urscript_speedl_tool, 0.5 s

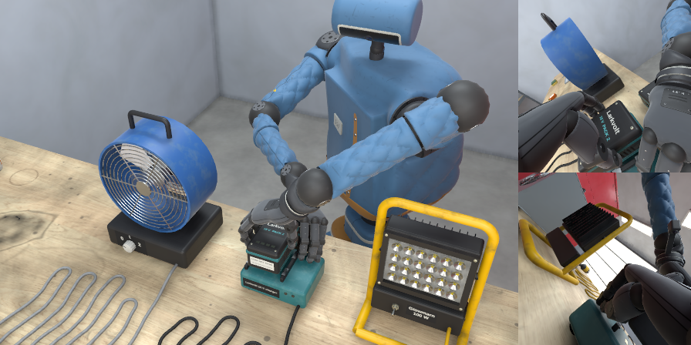R 97 877 863, -6 71 -70, 27 -66 -70, 0, tips 14 48 121, 24 52 125, 6 54 126, -13 48 121. L 6 814 859, 3 100 5, 90 0 -44, 70, tips 17 -4 124, 28 -91 125, 6 -91 125, -17 -92 121. Camera 943, -2 60 80, 100 3 0

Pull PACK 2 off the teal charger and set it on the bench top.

speedl(in_tool([-0.001, 0.000, 0.001, 0.00, 0.00, 0.00]), a=5) # right
rq_move(255) # right
set_thumb([0.000, 0.000, 0.000]) # right
set_index([0.000, 0.000, 0.000]) # right
set_middle([0.000, 0.000, 0.000]) # right
set_ring([0.000, 0.000, 0.000]) # right
speedl(in_tool([-0.001, -0.001, -0.006, 0.00, 0.00, 0.00]), a=5) # left
rq_move(108) # left
set_thumb([0.000, 0.000, 0.000]) # left
set_index([0.000, 0.000, 0.000]) # left
set_middle([0.000, 0.000, 0.000]) # left
set_ring([0.000, 0.000, 0.000]) # left
